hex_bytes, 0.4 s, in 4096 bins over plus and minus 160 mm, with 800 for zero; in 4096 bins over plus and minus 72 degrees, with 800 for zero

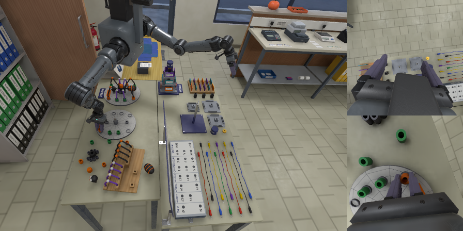R -443 1092 844, -5 98 -20, -97 0 25, 23. L 491 703 1147, 50 87 -6, -21 5 -98, 94. Base. Camera 1133, 6 73 68, 100 -8 0

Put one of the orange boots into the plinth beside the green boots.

7E7801861800800800FFF800800800800800800000800800800
